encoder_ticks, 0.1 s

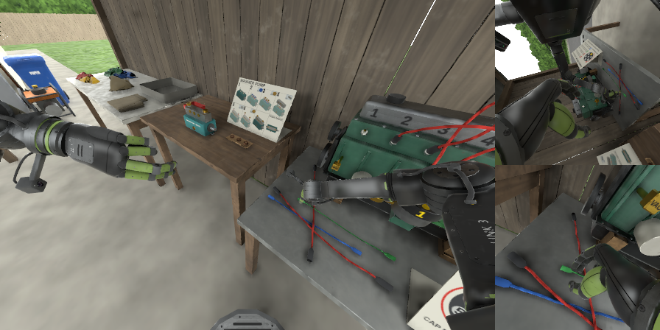R joints 89 36 -127 91 -139 59 -48, 566 -254 68, 15 13 -98, 70 -72 1, 26, tips 15 26 124, 23 67 125, 6 68 125, -10 40 66, -22 39 59. L joints 82 82 -61 118 -32 61 59, 385 192 445, 64 -58 -50, 67 74 -1, 68, tips 15 -5 124, 24 -88 125, 6 -88 125, -10 -40 66, -21 -39 60. Torso joints 397. Base. Head 0 41. Camera 106 1 674, 75 0 -66, 0 -100 0
3056,2461,602,3079,470,2725,1506,26,15,26,124,23,67,125,6,68,125,-10,40,66,-22,39,59,2986,2979,1350,3394,1681,2745,2720,68,15,-5,124,24,-88,125,6,-88,125,-10,-40,66,-21,-39,60,397,0,0,2048,2048,2518

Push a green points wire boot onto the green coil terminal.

3037,2493,600,3058,411,2661,1451,26,15,26,124,23,68,126,6,68,125,-10,40,66,-21,39,60,2985,2980,1349,3393,1681,2744,2719,68,14,-4,124,24,-88,125,6,-89,125,-10,-40,66,-21,-39,60,397,0,0,2048,2048,2518
